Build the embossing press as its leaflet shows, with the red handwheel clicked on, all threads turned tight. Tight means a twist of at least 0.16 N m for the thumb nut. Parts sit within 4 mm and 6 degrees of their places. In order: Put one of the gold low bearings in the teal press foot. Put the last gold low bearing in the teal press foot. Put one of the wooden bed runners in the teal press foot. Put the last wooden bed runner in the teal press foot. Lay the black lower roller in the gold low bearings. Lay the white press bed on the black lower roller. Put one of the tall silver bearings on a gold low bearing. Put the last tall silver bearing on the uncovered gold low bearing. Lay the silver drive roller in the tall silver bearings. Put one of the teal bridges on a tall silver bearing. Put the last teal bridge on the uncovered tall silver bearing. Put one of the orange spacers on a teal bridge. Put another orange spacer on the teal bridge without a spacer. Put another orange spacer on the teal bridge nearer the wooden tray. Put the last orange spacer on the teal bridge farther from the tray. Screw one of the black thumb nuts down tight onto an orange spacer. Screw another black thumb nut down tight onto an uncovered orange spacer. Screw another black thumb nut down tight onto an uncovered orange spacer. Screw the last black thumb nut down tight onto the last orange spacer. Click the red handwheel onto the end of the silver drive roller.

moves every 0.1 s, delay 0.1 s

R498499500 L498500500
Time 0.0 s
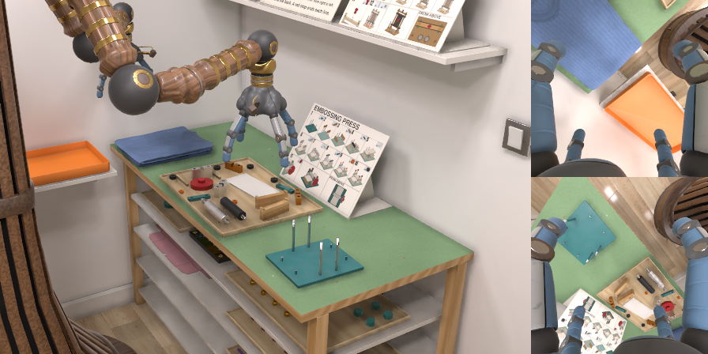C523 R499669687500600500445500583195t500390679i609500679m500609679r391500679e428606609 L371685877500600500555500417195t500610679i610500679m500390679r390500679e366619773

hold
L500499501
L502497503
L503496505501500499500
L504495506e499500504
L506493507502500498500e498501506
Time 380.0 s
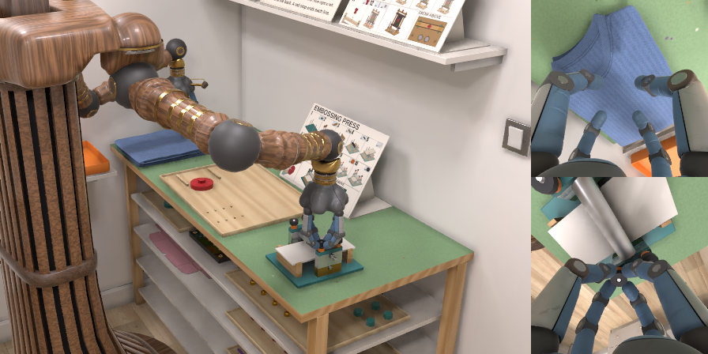C523 R541728662500600501565501424021t500480678i519500678m499520674r479499678e484627579 L415724907500600500563500422070t500545679i545500679m500455679r455500679e335691851

R499500499500546500500
R499500499499537500500
R499500499499518499500
R499500499500505499500
Ri488498494m500497499r512498494
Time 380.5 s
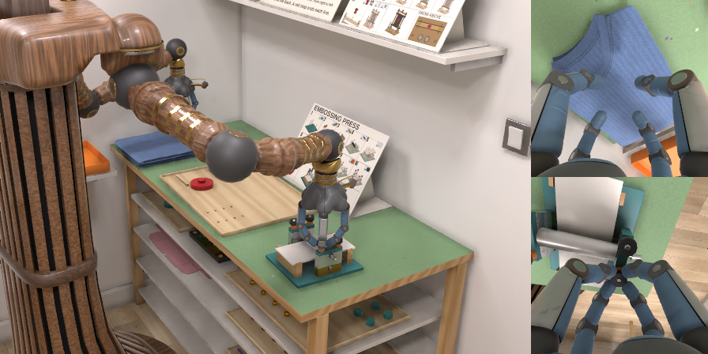C523 R541727662500600500492500400021t500480678i518500678m499521675r479499678e483632579 L415723907500600500563500422070t500545679i545500679m500455679r455500679e335691851

hold
R499500499500499500500t500503499i493499497m500498500r507499497
R499500499500497500500t500501500i499500500m500500499r501500500
R499500499499493500500t500499500i501500500m500501500r499500500
R499501500499487500500t500499500i501500500m500502500r499500500e505496503
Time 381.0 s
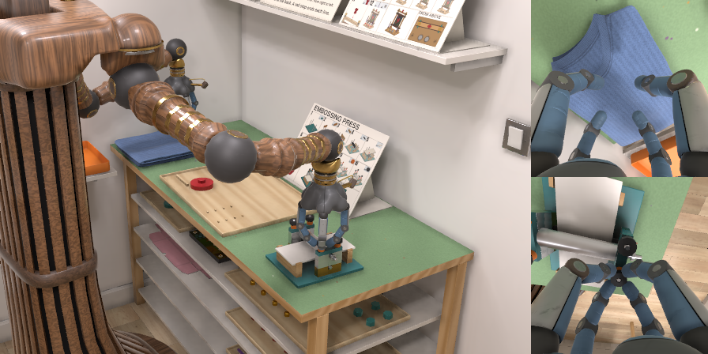C523 R541727662500600501493501400022t500479678i519500678m499521675r479499678e482632578 L415724907500600500563500422070t500545679i545500679m500455679r455500679e335691851

R499501500500477500500t500498499i502500499m500502500r499500499
R499500499500465500500e505491503
R499499499500457500500
R499499500500454500500m500499500r500501500e507487504
R499499500500454500500t500501500m500497500
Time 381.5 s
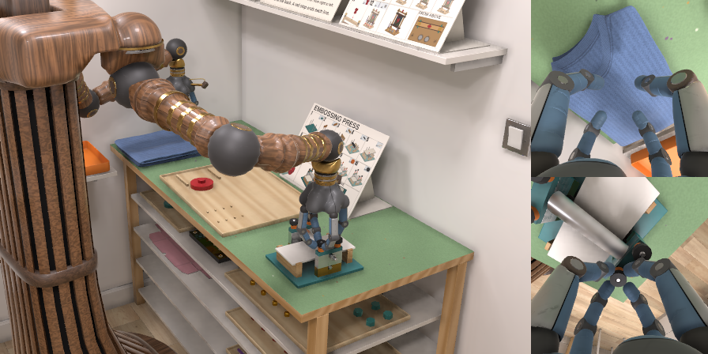C523 R541728662500600500544500410027t500476678i522500678m499523675r476499678e484628579 L415723907500600500563500422070t500545679i545500679m500455679r455500679e335690851

R499498500501454500500t500501500m500496500e505488503
R499499499501454500500m500495499 Le502500501
R498499500500454500500
R499499500500454500500i499499500
R498500500500454500500t500502499m501496499
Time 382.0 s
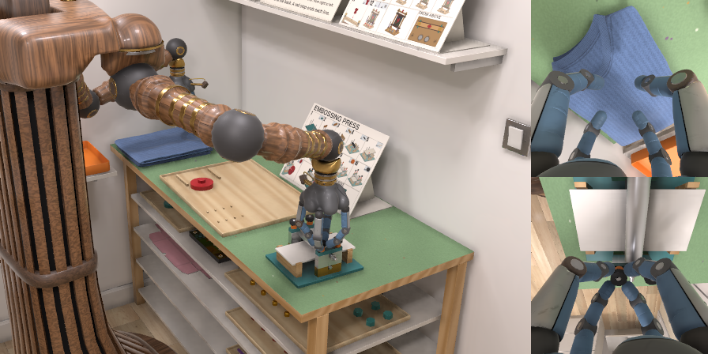C523 R541728662500600500596500471024t500476678i522501678m498520675r476499678e486621580 L415723907500600500563500422070t500545679i545500679m500455679r455500679e335691851

R498499500500454500500i498499500e505491504
R498499500500454500500m501496499
R499499500500454500500e505491504
R499499500500454500500i497499499
R498499499500454500500m502495498e505493505
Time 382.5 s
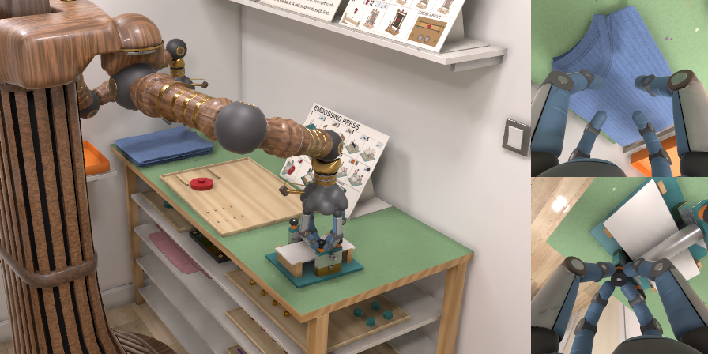C523 R541728662500600500577500564022t500477678i522500678m497519675r476499678e487617582 L415723907500600500563500422070t500545679i545500679m500455679r455500679e335691851

R498499499500455500500
R498499499500455500500m503495497e505493505
R499499499500454500500
R499499498500454499500i497499498m503494497e504494504
R499499498500454499500m503494497
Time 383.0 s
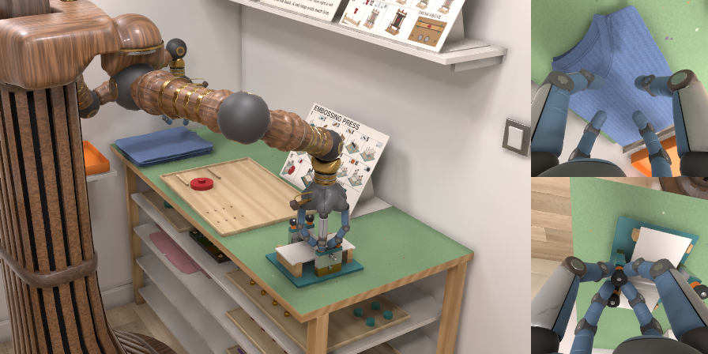C523 R541728662500600500498500600022t500477678i522500678m498519675r476499678e489613583 L415723907500600500563500422070t500545679i545500679m500455679r455500679e335691851

R499499498500454500500
R499499499500454500500m503493496e504494504
R500499499500454499500m504493496
R500499499500454499500m504493496e508482510
R500499498500454500500e511475514
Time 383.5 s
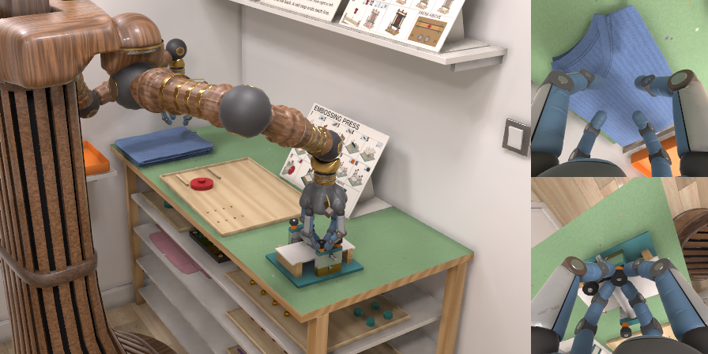C523 R540728662500600501421500561022t500477678i522500678m498519675r477499678e490609584 L415724907500600500563500422070t500545679i545500679m500455679r455500679e335691851

R500499498499454500500
R500499499500454499500m503492496e504494505
R500499499500454499500
R500499499500454500500
R501499499500454500500m504492495e502498502
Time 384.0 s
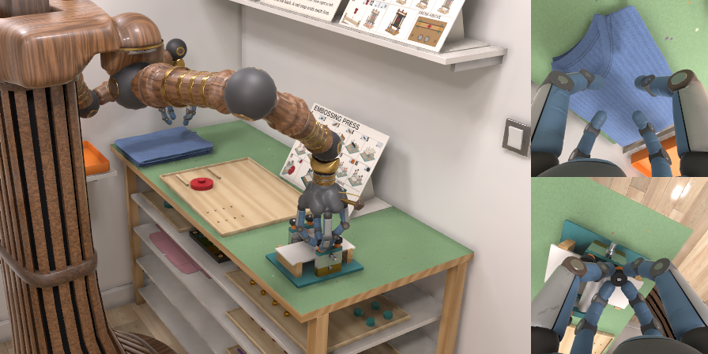C523 R540728662500600500403500476021t500477678i521499678m498518675r477499678e492601588 L415724907500600500563500422070t500545679i545500679m500455679r455500679e335691851

R501499500501465500500t500502500
R500499500500484500500i497501499
R500499500500496499500
Rt500502499
hold
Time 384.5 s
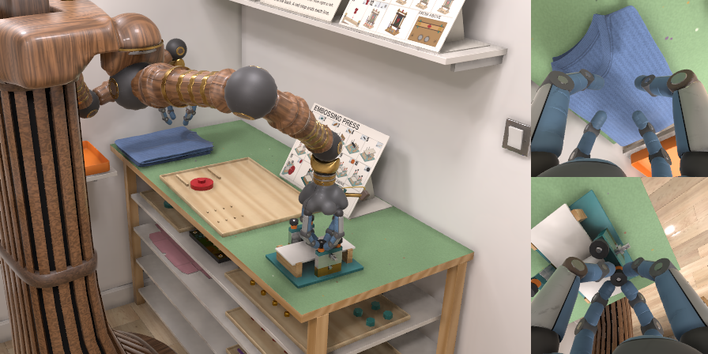C523 R540728662500600500427500431021t500477678i521499678m499518674r477499678e492601588 L415723907500600500563500422070t500545679i545500679m500455679r455500679e335691851

R501499500500502500500t500500501i501501501m502506504r503501501
R501499500500504500500i502501501m502508504
R500499500500508500500m501507504r504500501
R499499500500513500500t500502499i499500500m500502501r502500499e503500503
R499499500500524500500t500505497i494500497m500495498r506500496
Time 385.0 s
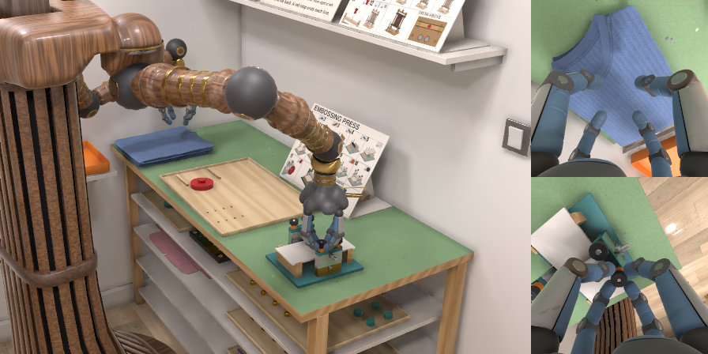C523 R540728662500600500423500436028t500477679i522500679m500525678r478500680e492601588 L415724907500600500563500422070t500545679i545500679m500455679r455500679e335691851

R499499500500537500500t500508496i489500495m500489495r511499494
R499499500500544500500t500509496i487500494m500488494r513499493e501503500
R499499500500545499500i488500494
R499499500500546499500t500507496m500492496e501503500
R499499500500546500500
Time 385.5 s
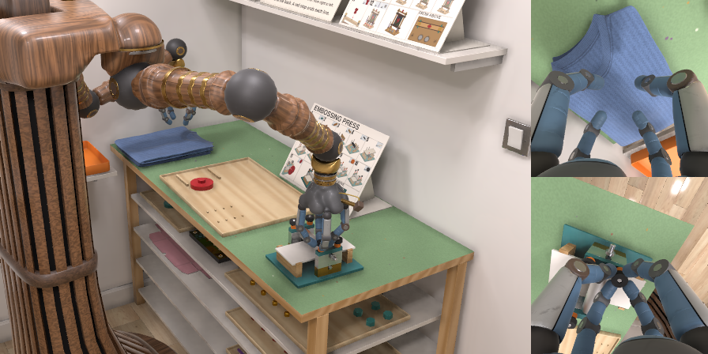C523 R540728662500600500400500500020t500480678i520500678m500521677r480501678e492602587 L415723907500600500563500422070t500545679i545500679m500455679r455500679e335691851

R499499500500546501500e502504501
R499499500500546500500
R499499500500546500500e501504500
R499499500500546500500
R499499500500546500500e501504500
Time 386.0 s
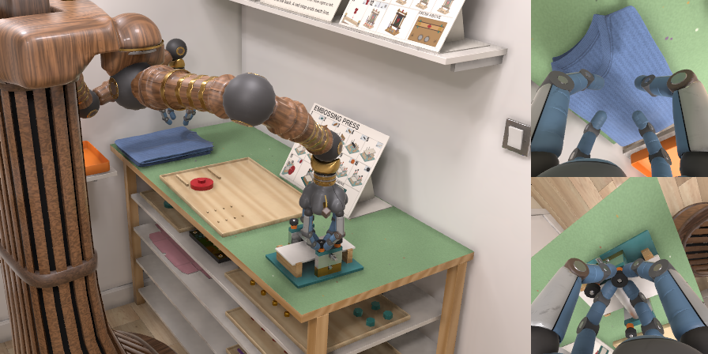C523 R540728662500600500438500578021t500480678i520500678m500521677r480501678e491604586 L415723907500600500563500422070t500545679i545500679m500455679r455500679e335691851

R499498500500546500500
R499499500500546500500
R499499500500546500500r511497494e501505500
R499498500500546500500
R499499500500546500500e500504499
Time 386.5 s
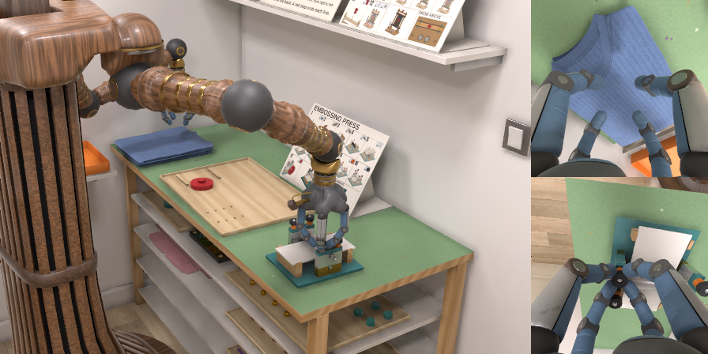C523 R540728662500600500523500597021t500480678i520500678m500520677r480501678e490607585 L415723907500600500563500422070t500545679i545500679m500455679r455500679e335691851

R499499500500546500500
R499499500500546500500e501505500
R499499499500546500500
R499499499500546500500
R499499500500546500500e499506498
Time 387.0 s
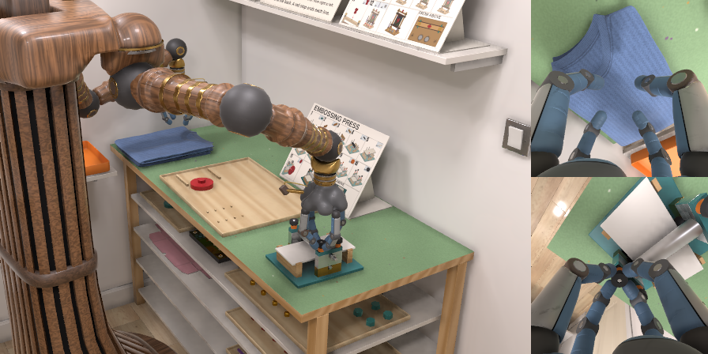C523 R540728662500600500590500543021t500480678i520500678m500520676r480500678e490610584 L415723907500600500563500422070t500545679i545500679m500455679r455500679e335691851

R499499500500546500500
R499499500500546500500e500505499
R499499500500546500500
R499499500500545500500
R499498500500546500500e500508500
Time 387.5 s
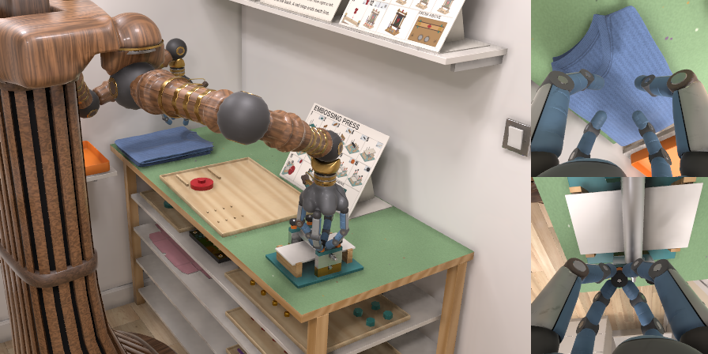C523 R540728662500600500590500456021t500480678i520500678m500520676r480500678e489613583 L415723907500600500563500422070t500545679i545500679m500455679r455500679e335691851

R499499500500546500500
R499499500500546500500e500507500
R499498500500546500500
R499498500500546500500
R499499500500533499500e501506501
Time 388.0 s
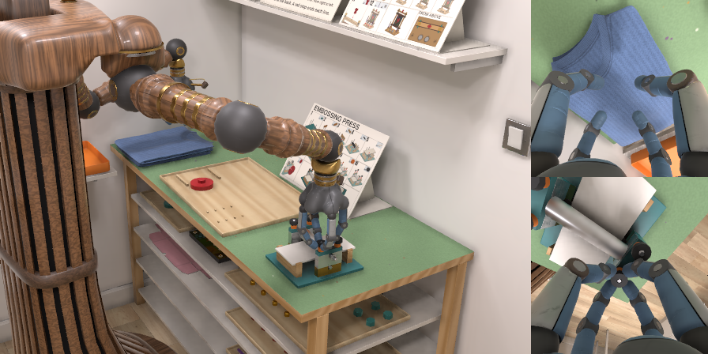C523 R540728662499600500521501402021t500480678i520500678m500520676r480500678e487618581 L415724907500600500563500422070t500545679i545500679m500455679r455500679e335692851

R499499500500514499500
hold
Rt500506497i491499495m501494497r509498495
Rt500504498i493499496m501497498r507498496
R499498500500499500500t500502499i497500498m500498499r503499498
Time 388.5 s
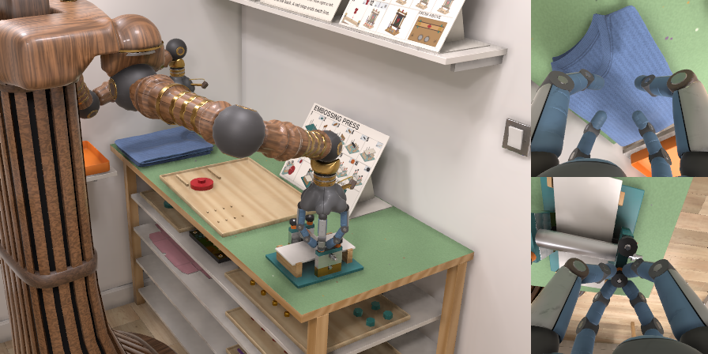C523 R540728662500600501491501400021t500480678i520500678m500520676r480500678e486619581 L415724907500600500563500422070t500545679i545500679m500455679r455500679e335691851

R499498500500497500500t500500499i500500501m500499500r501500500
R499499500500492500500t500499500i501500500m500501500r499500500
R499499500500486500500t500499500i501500500m500501500r499500500
R499499500500475500500t500498500i502500500m501502500r498500500e504495503
R499499500500463500500i501500500
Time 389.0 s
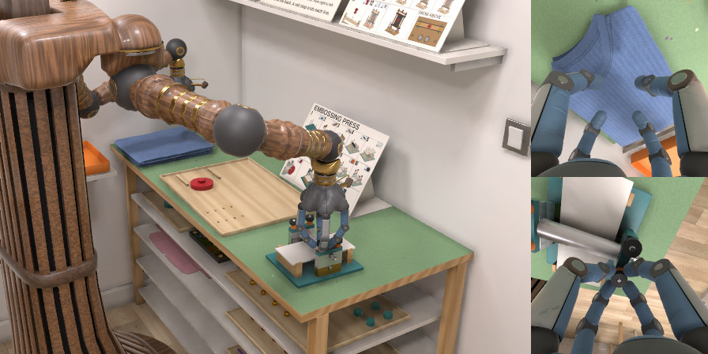C523 R540728662500600501509501400024t500478678i521500678m499522677r478500679e487619581 L415723907500600500563500422070t500545679i545500679m500455679r455500679e335691851

R499499499500456500500e504492503
R498499499500454500500
R498499500500454500500i501499500m500499500e506492506
R499500500500454500500m500498500
R499499500500454500500e505493505
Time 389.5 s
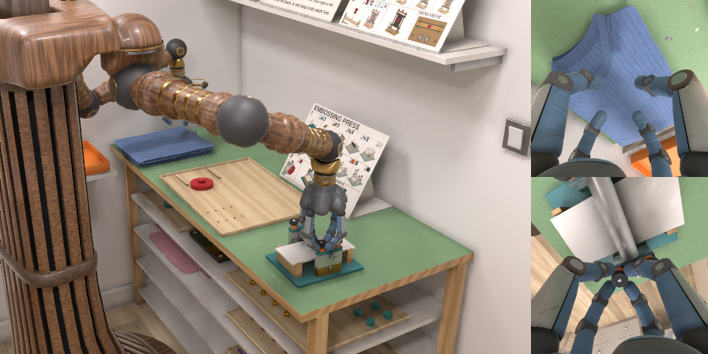C523 R540728662500600500581500442027t500477678i523501678m500523677r477500679e488614582 L415724907500600500563500422070t500545679i545500679m500455679r455500679e335691851

R499498500500454499500
R499499500500454499500m500498499e505494505
R498499499500454500500m500499499
R499499500500454500500
R499499500500454500500e504494504
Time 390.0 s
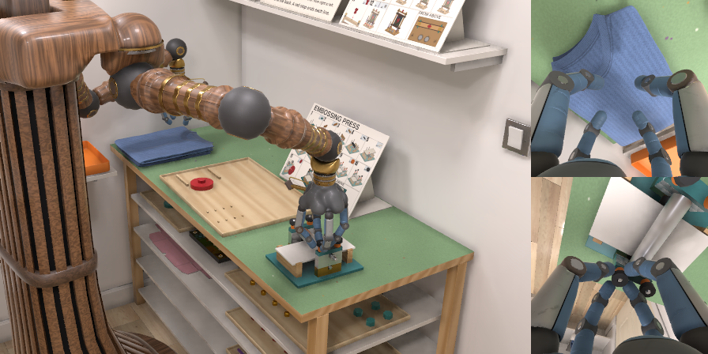C523 R540728662500600500598500519025t500477678i523500678m499522677r477500679e489610584 L415723907500600500563500422070t500545679i545500679m500455679r455500679e335691851

R499499500500454500500e507484508
R499499500500454500500e507485508
R498499500500455500500
R499498500500455500500e503496503
R499499500500454500500
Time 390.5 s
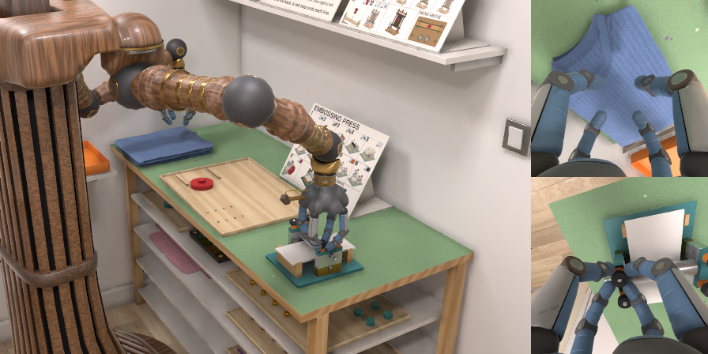C523 R540728662500600500547500588025t500477678i523500678m499522677r477500679e491605586 L415724907500600500563500422070t500545679i545500679m500455679r455500679e335691851

R499499499500454500500e505496506
R498499499500454500500
R498499500500454499500e504497505
R499499500500454499500
R499499500500454500500m501498500
